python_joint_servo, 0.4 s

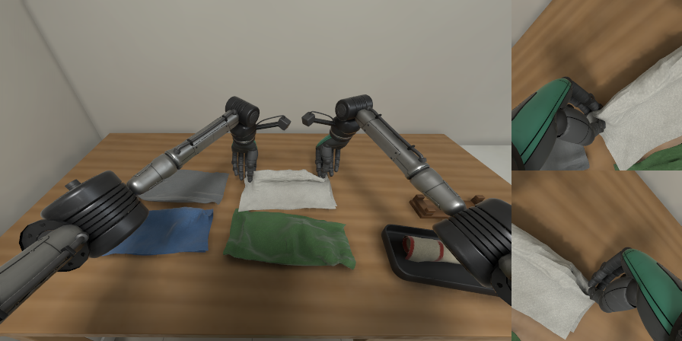R joints 65 25 -42 64 47 -91 18, 605 -208 913, -41 0 -91, 91 7 -41, 0, tips 16 43 123, 21 56 126, 4 53 125, -13 48 122, -27 50 109. L joints 73 5 -59 54 47 -89 38, 595 16 907, -41 1 -91, -91 1 41, 0, tips 14 -39 123, 23 -50 125, 5 -50 125, -13 -47 122, -28 -49 109. Torso joints 274. Base. Head 0 35. Camera 129 0 1337, 76 0 -65, 0 -100 0
right.servo_j([1.126, 0.441, -0.733, 1.119, 0.816, -1.593, 0.312])
right.gripper.move(0.000)
right.move_thumb(0.016, 0.043, 0.123)
right.move_index(0.021, 0.056, 0.126)
right.move_middle(0.004, 0.053, 0.125)
right.move_ring(-0.013, 0.048, 0.122)
right.move_little(-0.027, 0.050, 0.109)
left.servo_j([1.276, 0.091, -1.022, 0.943, 0.816, -1.547, 0.671])
left.gripper.move(0.000)
left.move_thumb(0.014, -0.039, 0.123)
left.move_index(0.023, -0.050, 0.125)
left.move_middle(0.005, -0.050, 0.125)
left.move_ring(-0.013, -0.047, 0.122)
left.move_little(-0.028, -0.049, 0.109)
torso.move(0.274)
base.move(0.000, 0.000, 0.000)
head.move(0.000, 0.618)

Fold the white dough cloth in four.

right.servo_j([1.159, 0.381, -0.746, 0.960, 0.787, -1.487, 0.249])
right.gripper.move(0.001)
right.move_thumb(0.018, 0.061, 0.115)
right.move_index(0.020, 0.043, 0.121)
right.move_middle(0.005, 0.047, 0.122)
right.move_ring(-0.013, 0.049, 0.122)
right.move_little(-0.027, 0.051, 0.109)
left.servo_j([1.303, 0.021, -1.027, 0.773, 0.793, -1.446, 0.611])
left.move_thumb(0.017, -0.057, 0.115)
left.move_index(0.020, -0.039, 0.120)
left.move_middle(0.004, -0.045, 0.122)
head.move(0.002, 0.618)
